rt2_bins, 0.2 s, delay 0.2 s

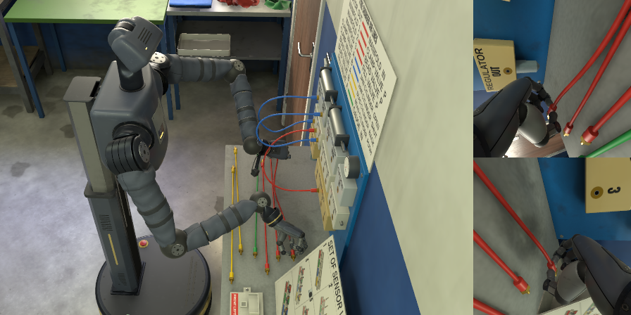R 582 -264 853, 9 -64 -76, 99 10 3, 2, tips 18 34 106, 19 58 108, 7 44 64, -10 41 58, -22 41 52. L 542 237 853, 3 68 -73, -100 7 2, 2, tips 18 -34 106, 18 -59 108, 6 -43 64, -10 -41 57, -22 -41 52. Base. Camera 407 -1213 2197, -2 73 -68, 100 4 1

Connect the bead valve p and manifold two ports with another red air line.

0 132 135 135 138 117 152 255 128 128 128 128 128 128 128 128 128 128 129 127 128 128 128 99 116 139 135 136 103 255 129 124 126 128 131 126 128 128 128 128 127 128 128 128 128 128 128 128
